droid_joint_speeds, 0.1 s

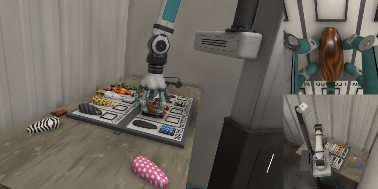R joints -87 47 121 1 12 -6, 83 407 47, 0 0 -100, -3 100 0, 63, tips 0 -43 146, 40 -13 146, 19 27 143, -25 34 146, -31 -10 143. Torso joints 866. Base. Camera -587 659 330, 91 -28 -31, -26 -96 9

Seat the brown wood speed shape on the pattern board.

[0.00, 0.00, 0.00, 0.00, 0.00, 0.00, 0.69, 0.000, 0.000, 0.000, 0.000, 0.000, 0.000, 0.000, 0.000, 0.000, -0.009, 0.002, 0.009, 0.000, 0.000, 0.000, 0.000, 0.000, 0.000, 0.00]
